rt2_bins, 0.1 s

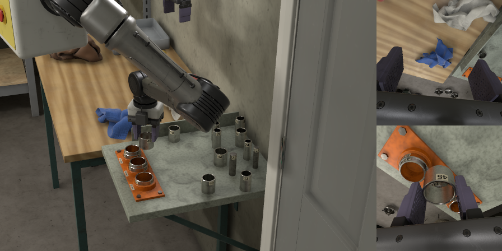R 273 -80 106, 0 1 -100, 70 -71 0, 44. L 563 240 329, 0 0 -100, 0 -100 0, 94. Camera -450 -1513 1057, 45 74 -50, 86 -51 1

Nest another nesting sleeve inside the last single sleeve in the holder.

0 120 114 128 128 128 114 165 128 128 128 128 128 128 0
